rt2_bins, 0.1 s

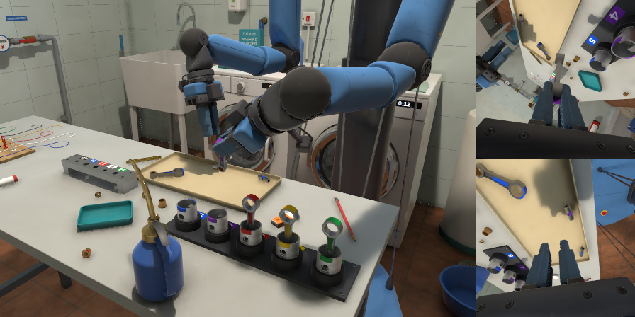R 379 -206 122, 10 31 -95, -99 -1 -11, 16. L 541 -15 179, -9 -80 -59, 88 21 -43, 14. Base. Camera 1036 437 441, -70 -59 -40, -64 77 0

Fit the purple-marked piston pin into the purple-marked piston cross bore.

0 125 121 118 129 134 143 212 136 132 126 143 110 121 255 128 128 128
